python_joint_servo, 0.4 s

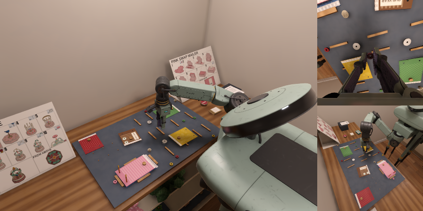R joints 70 116 -68 110 -58 100 -25, 621 -44 920, 0 -1 -100, 96 -27 0, 15. Torso joints 499. Base. Camera -26 522 1685, 62 -51 -60, -64 -77 1
arm.servo_j([1.216, 2.021, -1.180, 1.928, -1.011, 1.746, -0.443])
arm.gripper.move(0.015)
torso.move(0.499)
base.move(0.000, 0.000, 0.000)

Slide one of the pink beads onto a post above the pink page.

arm.servo_j([0.986, 2.020, -1.122, 1.967, -0.977, 1.769, -0.174])
arm.gripper.move(0.011)
torso.move(0.500)
